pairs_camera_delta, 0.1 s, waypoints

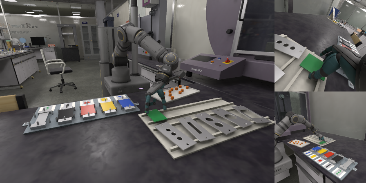R 76 72 573, 13 99 3, -93 13 -34, 46, tips 13 -1 104, 13 79 105, 6 37 62. Base. Camera 1112, -1 -94 -35

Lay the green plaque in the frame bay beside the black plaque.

position x=-2 y=+19 z=+7 rotation rx=+0.1 ry=-0.2 rz=-0.5 grip=+1 thumb thumb_x=+1 thumb_y=+0 thumb_z=+0 index index_x=+0 index_y=+0 index_z=+0 middle middle_x=+0 middle_y=+0 middle_z=+0 | base forward=+0 left=+0 turn_left=+0.0
